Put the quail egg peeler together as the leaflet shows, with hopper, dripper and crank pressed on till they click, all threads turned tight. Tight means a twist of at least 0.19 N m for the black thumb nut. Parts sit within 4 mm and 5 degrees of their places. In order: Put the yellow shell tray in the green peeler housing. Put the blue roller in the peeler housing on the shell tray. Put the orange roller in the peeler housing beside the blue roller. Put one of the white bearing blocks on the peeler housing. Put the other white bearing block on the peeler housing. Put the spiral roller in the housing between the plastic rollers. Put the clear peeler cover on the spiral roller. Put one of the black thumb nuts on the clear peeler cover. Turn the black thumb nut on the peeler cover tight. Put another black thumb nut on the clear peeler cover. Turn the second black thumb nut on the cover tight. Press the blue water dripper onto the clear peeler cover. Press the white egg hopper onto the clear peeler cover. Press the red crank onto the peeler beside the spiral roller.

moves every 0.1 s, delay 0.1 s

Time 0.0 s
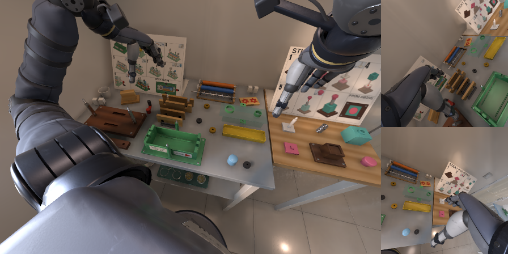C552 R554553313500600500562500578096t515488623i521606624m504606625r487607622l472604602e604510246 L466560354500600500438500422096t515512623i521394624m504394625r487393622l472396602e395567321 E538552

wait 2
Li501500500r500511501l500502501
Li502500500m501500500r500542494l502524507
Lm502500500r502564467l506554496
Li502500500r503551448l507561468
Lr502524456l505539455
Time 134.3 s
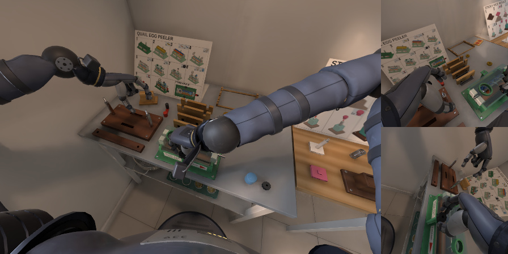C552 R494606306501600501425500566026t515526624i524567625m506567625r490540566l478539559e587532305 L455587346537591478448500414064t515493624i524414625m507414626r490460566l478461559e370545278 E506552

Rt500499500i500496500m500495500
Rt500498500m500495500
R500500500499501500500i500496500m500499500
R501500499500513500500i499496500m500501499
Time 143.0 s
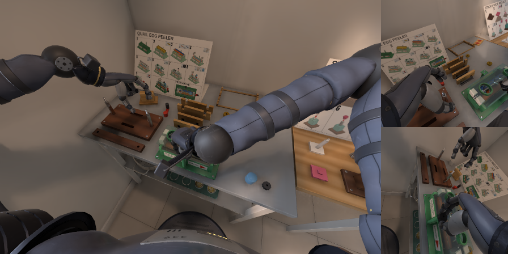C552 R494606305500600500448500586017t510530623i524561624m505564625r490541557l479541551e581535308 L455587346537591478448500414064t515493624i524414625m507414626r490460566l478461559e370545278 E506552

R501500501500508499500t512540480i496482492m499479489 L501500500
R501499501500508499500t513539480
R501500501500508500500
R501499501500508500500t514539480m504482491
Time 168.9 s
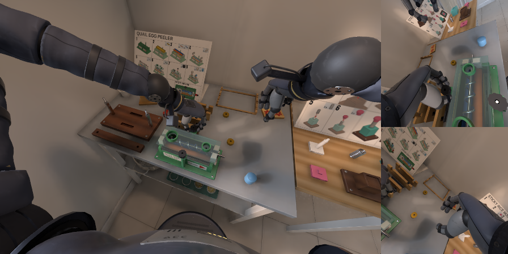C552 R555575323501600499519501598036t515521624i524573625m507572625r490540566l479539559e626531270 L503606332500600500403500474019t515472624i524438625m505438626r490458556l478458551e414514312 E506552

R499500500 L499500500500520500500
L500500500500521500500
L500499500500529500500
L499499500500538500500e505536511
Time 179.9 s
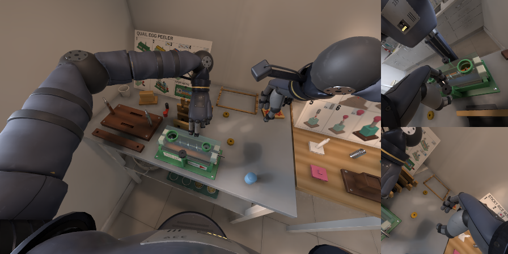C552 R555575323501600499519501598036t515521624i524573625m507572625r490540566l479539559e626531270 L504606332500600500495500600031t515476624i524430625m506430626r490458557l478458552e437546325 E506552

L500500499500446499500r500500504l501502503e451493488
L499500500500445500500r500500504l501502503
L499499500500446500500r500500502e459482483
L500500499500451499500r500500502l500500502
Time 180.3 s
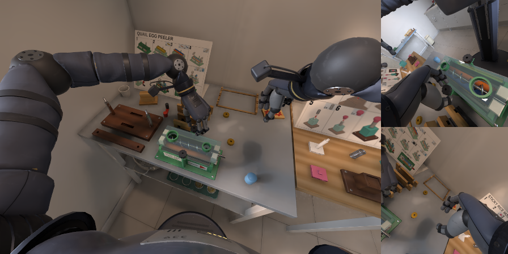C552 R555575323501600499519501598036t515521624i524573625m507572625r490540566l479539559e626531270 L504606332499600500424499565032t515477624i524430625m506429625r490459563l479461556e417543321 E506552

L500500499501455499500r500500502e479470485
L500499499501463499500r500500502
L500499499500474499500l500499501e502468492
L500500500500482500500r500501501e509467494
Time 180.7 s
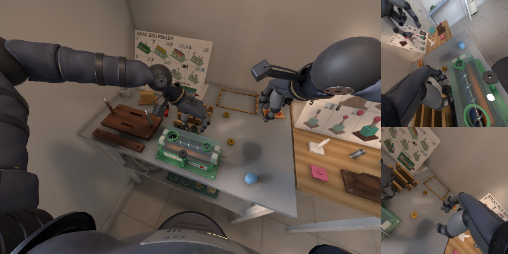C552 R555575323501600499519501598036t515521624i524573625m507572625r490540566l479539559e626531270 L504606332500600500400500505032t515477624i524430625m506429625r490459565l478462558e408531315 E506552

L500500500500484500500
L500500500500485500500l501500501
L500500500500485500500e524462492
L500500500500485500500e528461490
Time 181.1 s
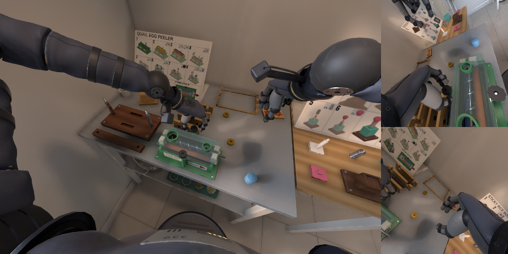C552 R555575323501600499519501598036t515521624i524573625m507572625r490540566l479539559e626531270 L504606332500600500402500480032t515477624i524430625m506429625r490460566l478461559e413518312 E506552

L500500499500484501500e517479494
L500500498500481501500e494507502
L500500500500478500500e481527508
L499499502500476499500e482532509
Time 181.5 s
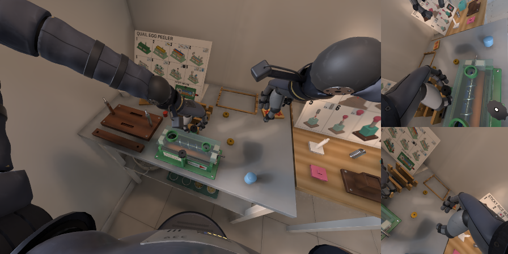C552 R555575323501600499519501598036t515521624i524573625m507572625r490540566l479539559e626531270 L503606332499600500408499461032t515477624i524430625m506429625r490460566l479461560e418510311 E506552

L499499502500476499500
L501499500501469500500
L502500499501457501500e525508514
L501500500500448500500e540502515
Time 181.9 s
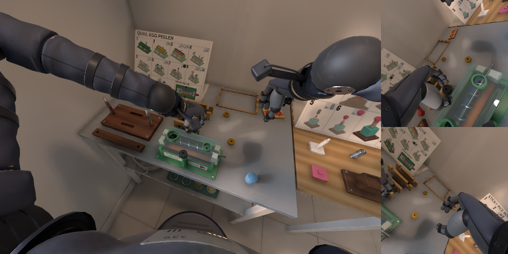C552 R555575323501600499519501598036t515521624i524573625m507572625r490540566l479539559e627530270 L504605332500600500433500425032t515477624i524430625m506429625r490460566l479461560e415520314 E506552

L501500500500446500500
L500501500500446501500e553501511
L500501499500446501500
L500500499500446501500e548506505
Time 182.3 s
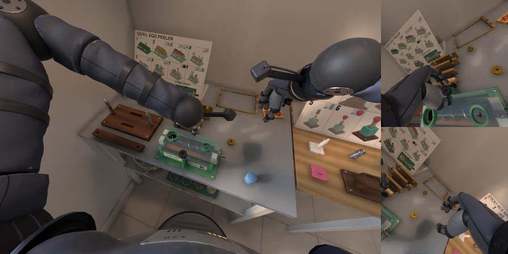C552 R555575323501600499519501598036t515521624i524573625m507572625r490540566l479539559e626531270 L504606332501600500505500400032t515477624i524430625m506429625r490460566l479461560e433522320 E506552

L500501499499446501500
L500501499499446501500e538506501
L500501499499446501500i500501500
L501499499500459501500t500496500i500505500m500504500
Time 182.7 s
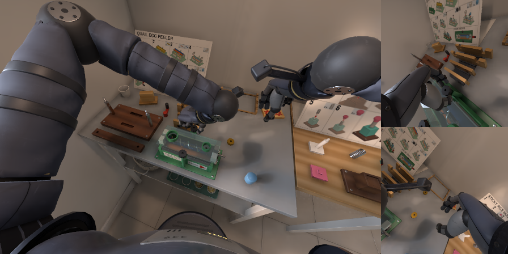C552 R555575323501600499519501598036t515521624i524573625m507572625r490540566l479539559e626531270 L503606332500600500575500434032t515477624i524430625m506429625r490460566l479461560e451525322 E506552

L500500499500481500500
Lt500496500i500505500m500504500
Lt500496500i500506500m500504500
Lt499501500m500504500
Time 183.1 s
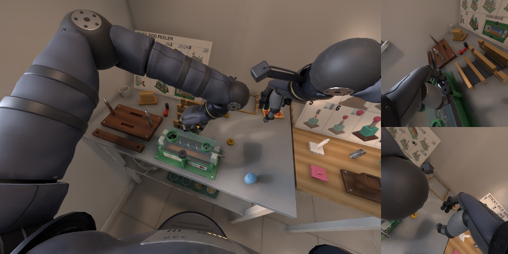C552 R555575323501600499519501598036t515521624i524573625m507572625r490540566l479539559e626531270 L503606332500600500594500466025t516474624i524434625m506433625r490460566l479461560e455528322 E506552

Li499501500m500504500
L500500500500514500500m500504500
L501500500500535500500t500495499i499504499m500501499r500500499e489487497
L500500500500549500500t501490498i499507498m500503498r500500497l500500498
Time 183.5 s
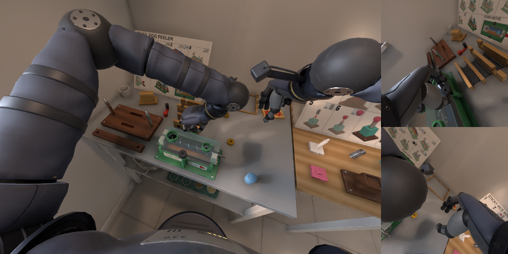C552 R555575323501600499519501598036t515521624i524573625m507572625r490540566l479539559e626531270 L503606332500600500593500464023t515474624i524436626m506436625r490460566l479461560e454527322 E506552

L500500500500554500500t501488497i499508498m500504498
L500500500500554500500t501488497r500500497l501500497e464488496
L500499500500554500500t501487497i499508498m500505498r500500497l501499497
L500499499500554500500r500500497e452494493
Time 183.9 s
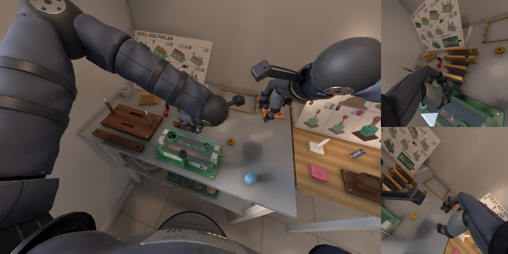C552 R555575323501600499519501598036t515521624i524573625m507572625r490540566l479539559e626531270 L504606332500600500537500407019t515472624i524438626m506437625r490460564l479461558e443521321 E506552

L499500500500554500500t501486496r500500497l500500498
L499500500500553500500r500500497l500500498e449500488
L499499500500553499500i499508497l500500498
L500500500499547499500r500499497l500499498e470494486
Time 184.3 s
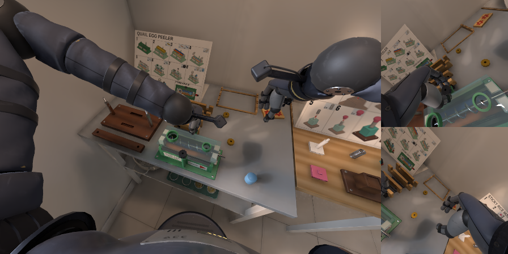C552 R555575323501600499519501598036t515521624i524573625m507572625r490540566l479539559e626531270 L504606332499600500459500409019t516471624i524438626m506437625r490460560l479460554e422520317 E506552

L499500500499535500500
L500499500500527500500t500488497i498509497l500499498
L500500499499526500500e512474491
L499500500499523500500t500490498i498508498r500499499l500499499
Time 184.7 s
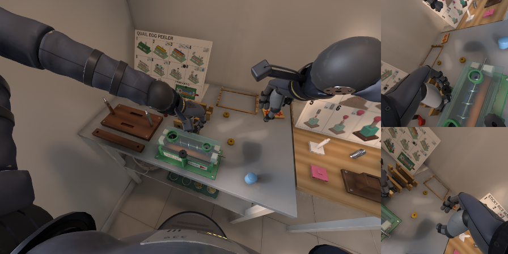C552 R555575323501600499519501598036t515521624i524573625m507572625r490540566l479539559e626531270 L504606332499600501416500446019t515471624i524438625m506436625r490459557l478459552e414516312 E506552

L500499501500519499500t501492498i499507498m500505499
L500499502500516499500t501490498i499508498r499498499
L500500501500516500500t501491498i499506498m500503499
L499500501500516500500t500489497e475542509
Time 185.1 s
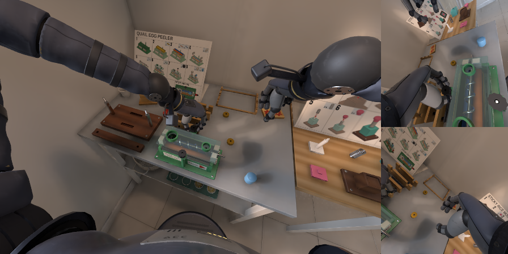C552 R555575323501600499519501598036t515521624i524573625m507572625r490540566l479539559e626531270 L503606332500600500403500474019t515473624i524439625m506437625r490458556l478458551e416512311 E506552

L499500501500516500500t500490498
L500500500500516500500t500489497i499507498m500504499
L500500500500523500500t500489497i498509497m500505498
L500500501500534500500t500490497i499508498m500504498
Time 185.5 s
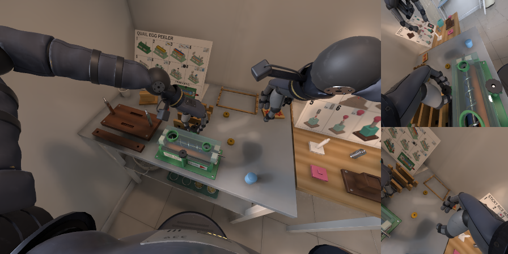C552 R555575323501600499519501598036t515521624i524573625m507572625r490540566l479539559e626530270 L504606332500600500400500497019t516472624i524438626m506437625r490457556l478458551e409527314 E506552

L499500501500542500500t499491498i499506499m500503499e513532513
L500500501500548500500i499507498
L500500500500553500500t499490497i498509497m500505498e537520517
L500500500500555500500t500488497i498510497m500506498
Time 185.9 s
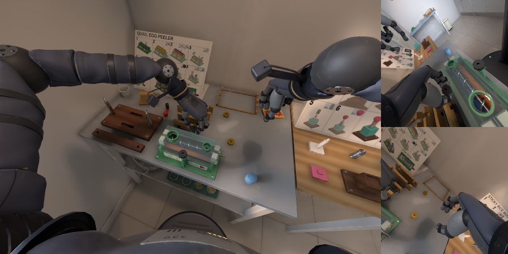C552 R555575323501600499519501598036t515521624i524573625m507572625r490540566l479539559e626531270 L504606332500600500415500553019t516471624i524437626m506436625r490457556l478458551e413541319 E506552

L501500501500555500500t500487496e550507514
L501500501501554501500
L501500500501554501500e550499507
L501500500501555501500
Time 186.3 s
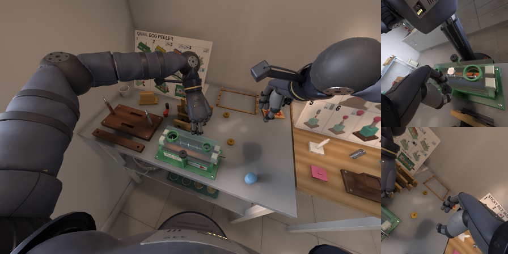C552 R555575323501600499519501598036t515521624i524573625m507572625r490540566l479539559e626531270 L504606332501600499480501598019t515471624i524438626m506436625r490457556l478458551e432546325 E506552

L501499501501550501500e539495501
L501499500501530501500
hold
hold
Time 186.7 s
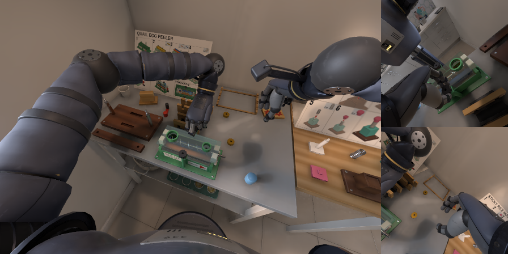C552 R555575323501600499519501598036t515521624i524573625m507572625r490540566l479539559e626531270 L503606332501600498543501590019t515471624i524438626m506437625r490457556l478458551e446545326 E506552

hold
Lt500491498i499506498m500503499
Lt500497500i500502500m500501500
Lt500501500i500499500m500499500
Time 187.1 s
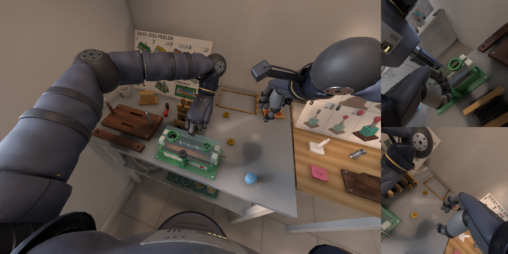C552 R555575323501600499519501598036t515521624i524573625m507572625r490540566l479539559e626531270 L504606332500600499544501590019t515471624i524438626m506437625r490457556l478458551e447545326 E506552

L500500500500497500500t500502500i500498500m500498500
L500500500500478500500t500503500i499497500m500497500
L500500500501458500500t500504500i499495500m500495500e471503500
L499500501500448500500t500504500i499492499m500495500r500502503l500500503e461501498
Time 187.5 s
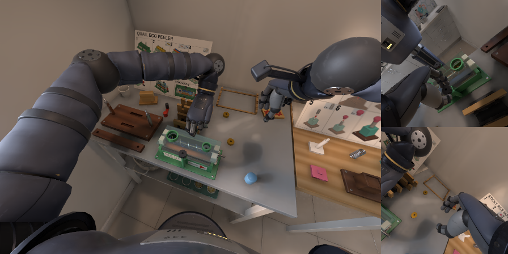C552 R555575323501600499519501598036t515521624i524573625m507572625r490540566l479539559e626531270 L504606332500600499532501595024t516474624i524435626m506434625r490457556l478458551e444546326 E506552

L498500500500446500500t500502500i500494499r500502506l500501504
L498500500500445500500i500498499r500501504l501502506e450497491
L499500499500445500500r500500502e452491488
L500500500500446499500i500501500r500500502l500500502
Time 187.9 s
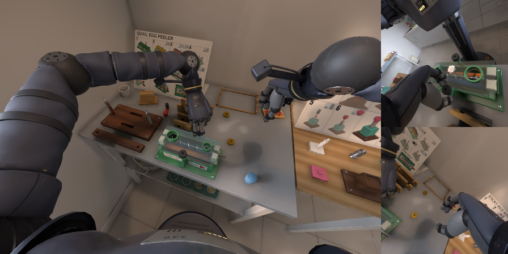C552 R555575323501600499519501598036t515521624i524573625m507572625r490540566l479539559e626531270 L504606332500600500456500590033t515477624i524428625m506430626r490459561l478460555e427545324 E506552

L500500500500447499500l500500502e459483483
L499499499500452499500r500500502
L499499499501457499500r500500502l501501502
L500500499501463499500r500500502e492466488
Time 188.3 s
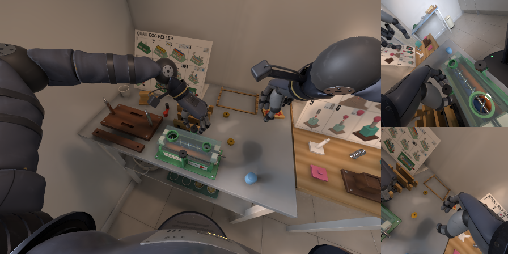C552 R555575323501600499519501598036t515521624i524573625m507572625r490540566l479539559e626531270 L504606332500600500406500534033t515477624i524429625m506430626r490459563l478460558e410538318 E506552

L501500499500473499500r500500502
L501500500500482500500r500500502e508468494
L500500500500485500500
L500499500500486500500e516467494
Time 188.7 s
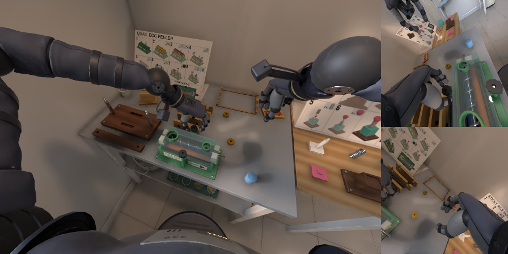C552 R555575323501600499519501598036t515521624i524573625m507572625r490540566l479539559e626530270 L504606332501600500400501494033t515477624i524429625m506430626r490460565l479461560e410525314 E506552

L500500500500486500500
L499500500500485501500
L499500499500485501500e523472492
L500500498499482500500e500500499
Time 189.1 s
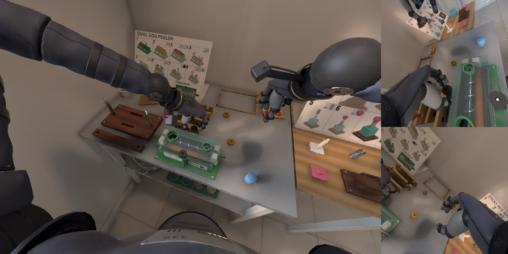C552 R555575323501600499519501598036t515521624i524573625m507572625r490540566l479539559e626531270 L504606332500600500404500470033t515477624i524429625m506430626r490460566l479461560e419510311 E506552

L500500499499478500500e481526508
L499499502500476500500e478535511
L499499502501476500500
L500500500501470500500
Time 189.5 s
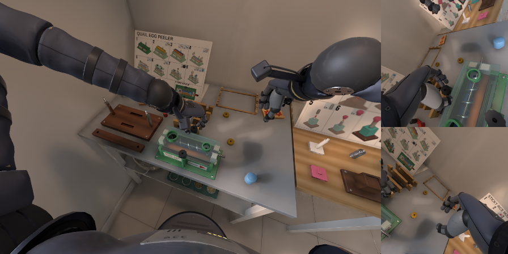C552 R555575323501600499519501598036t515521624i524573625m507572625r490540566l479539559e626531270 L504606332500600499418499443033t515477624i524429625m506430626r490460566l479461560e415516312 E506552

L502500500501458500500e521509512
L502500500500450500500
L501500500500447500500e547501514
L500500500500446500500e554499511
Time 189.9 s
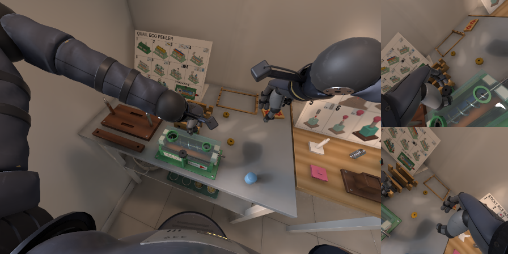C552 R555575323501600499519501598036t515521624i524573625m507572625r490540566l479539559e626531270 L504606332500600500462500407033t515477624i524429625m506430626r490460566l479461560e422521317 E506552

L500501499500445501500
L501501499500445501500e550506506
L501501499499446501500
L500500499499446501500e538507501
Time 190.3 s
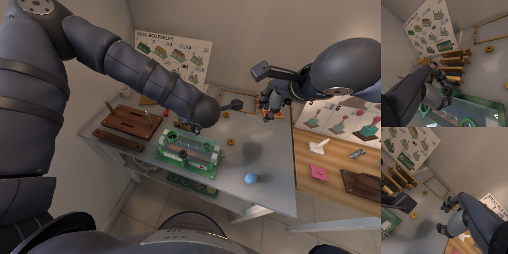C552 R555575323501600499519501598036t515521624i524573625m507572625r490540566l479539559e626531270 L504606332501600501541500409033t515477624i524429625m506430626r490460566l479461560e442522321 E506552

L499500499499446501500
L500500499499456501500t500495500i500505500m500506500e522507500
L500501499499477500500
L500500500500493500500i500505500m500506500
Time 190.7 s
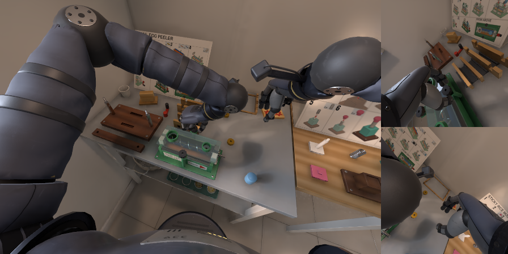C552 R555575323501600499519501598036t515521624i524573625m507572625r490540566l479539559e626531270 L504606332500600500592500461031t516476624i524430625m506431626r490460566l479461560e455526322 E506552

Lt499496500i500505500m500506500
Lt499500500i500505500m500501500
Li500505500
L500500500500511500500t500497499i500501499m500503498
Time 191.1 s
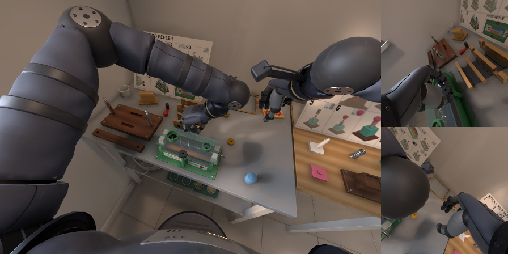C552 R555575323501600499519501598036t515521624i524573625m507572625r490540566l479539559e626531270 L504606332500600500594500467022t515473625i524436625m506436626r490460566l479461560e456526322 E506552

L500500500500531500500t501491498i499502499m500507498r500500499l500500499
L500500499500547500500t501488497i499504498m500508497r500500497l501500497
L500500499500553500500t501488497e472486497
L500500500500554500500t500487497i499505499r500500497
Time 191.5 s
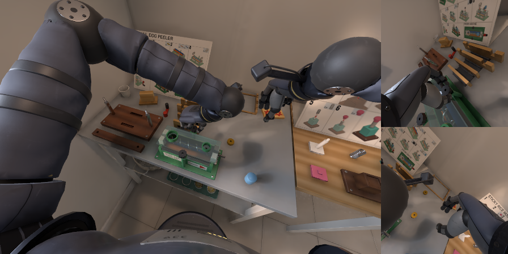C552 R555575323501600499519501598036t515521624i524573625m507572625r490540566l479539559e626531270 L503606332499600500574500433020t516472624i524437625m507437626r490460565l479461559e451524321 E506552

L500499500500554500500t499486496i499506498m499508497r500500497l501500497e459489495
L500500500500554499500t499485496
L500500500500554499500r500500497e449498491
L499499500500554500500i499505499r500499497l500500498
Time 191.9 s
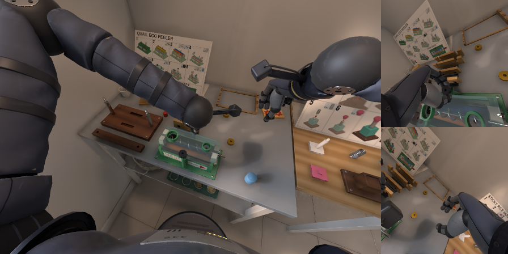C552 R555575323501600499519501598036t515521624i524573625m507572625r490540566l479539559e626531270 L504606332500600500502500400019t516472624i523438625m506437625r490460561l479461555e434520319 E506552

L499500500500554500500l500500498e454499486
L499500500500548499500
L499500500499537499500i499506498r500499498l500499499
L499500501499529500500e496486492
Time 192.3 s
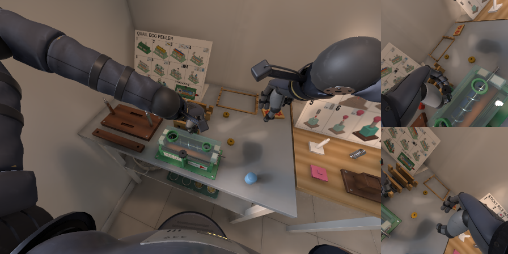C552 R555575323501600499519501598036t515521624i524573625m507572625r490540566l479539559e626531270 L504606332499600501431500427019t516471624i523437625m506437626r490459558l479461553e416519314 E506552

L500500500499527500500
L500500500499524500500t499487496i499507498r500499499l500499499
L500500502500520499500e503495498
L500500502501518499500
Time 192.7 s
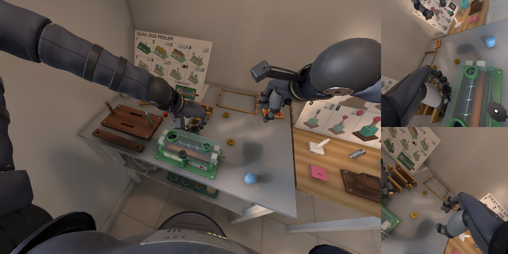C552 R555575323501600499519501598036t515521624i524573625m507572625r490540566l479539559e626531270 L504606331499600500408499461019t515471624i523437625m506437626r490458557l479460552e417511311 E506552

L499499501500518500500
L499500501500518500500
L500500501500519500500
L500500501500522500500
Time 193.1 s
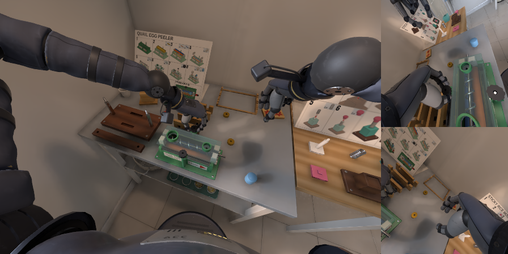C552 R555575323501600499519501598036t515521624i524573625m507572625r490540566l479539559e626531270 L504606332500600500401500487019t516471624i523438625m506437625r490458557l478459551e411522313 E506552

L500500501500531500500
L500500501500539500500e508536512
L500500501500545500500
L500500501500550500500e531523516
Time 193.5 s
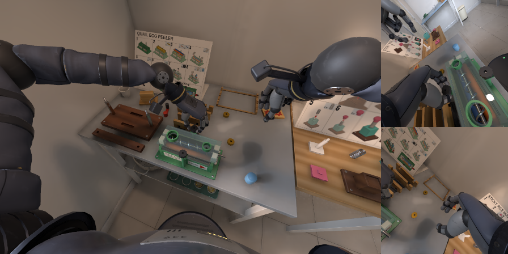C552 R555575323501600499519501598036t515521624i524573625m507572625r490540566l479539559e626531270 L504606332500600500405500531019t516471624i523437625m506437625r490458557l478459551e410537317 E506552

L500500501500554501500
L500500501500555501500t498486496r499499499l500499499e547511515
L501500501500555501500e551504512
L501499501500555501500
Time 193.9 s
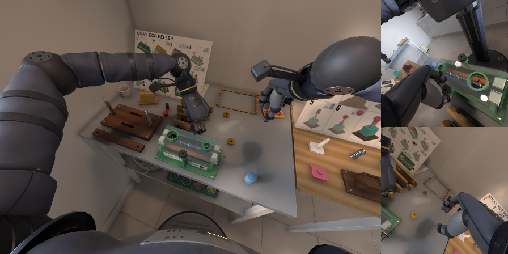C552 R555575323501600499519501598036t515521624i524573625m507572625r490540566l479539559e626531270 L503606332501600500453501588019t516471624i523437625m506437625r490457556l478459551e425545323 E506552

L501499501500554501500e548499505
L501500500500554501500
L501499500501539501500
L501499500501517501500
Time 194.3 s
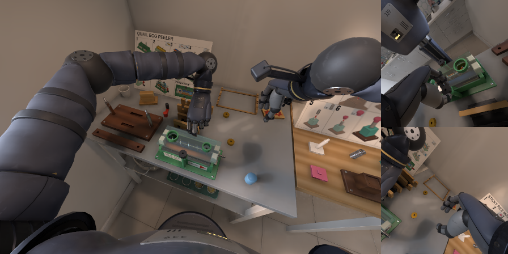C552 R555575323501600499519501598036t515521624i524573625m507572625r490540566l479539559e626531270 L503606332501600499531501595019t515471624i523437625m506437626r490457556l478458550e444546326 E506552

hold
hold
Lt497487497i499506499m500507498
Lt499494499i500503499m500503499
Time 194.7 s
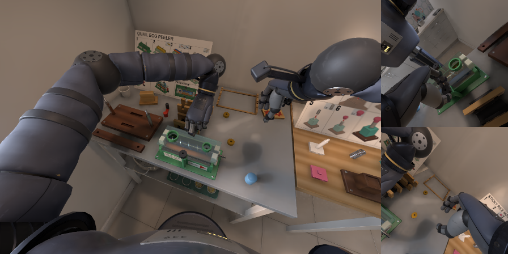C552 R555575323501600499519501598036t515521624i524573625m507572625r490540566l479539559e626531270 L504606332501600499544501590019t515471624i523437625m506437626r490457556l478458550e447546326 E506552

Lt500501500i500500499m500500499
L501500500500497501500t500502500i500498500m500499500
L501500500500478501500t500503500i500497500m500497500e489499500
L500500500501457500500t500504500i500496500m500496500
